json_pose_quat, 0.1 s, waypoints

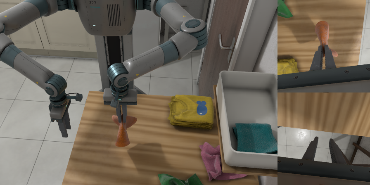R 658 -152 132, 13 0 -99, 99 -7 13, 37. L 651 104 215, 0 0 -100, -1 -100 0, 8. Base. Camera 1388 198 1184, -68 -2 -74, -2 100 -1
{"right": {"position": [0.658, -0.152, 0.132], "rotation": [0.047, 0.730, 0.681, 0.048], "gripper": 0.037}, "left": {"position": [0.651, 0.104, 0.215], "rotation": [0.002, 1.000, -0.006, 0.001], "gripper": 0.008}, "base": [0.000, 0.000, 0.000]}

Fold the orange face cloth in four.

{"right": {"rotation": [0.047, 0.730, 0.681, 0.046]}, "left": {"position": [0.655, 0.128, 0.258], "rotation": [-0.019, 0.994, -0.105, 0.017], "gripper": 0.005}, "base": [0.000, 0.001, 0.000]}
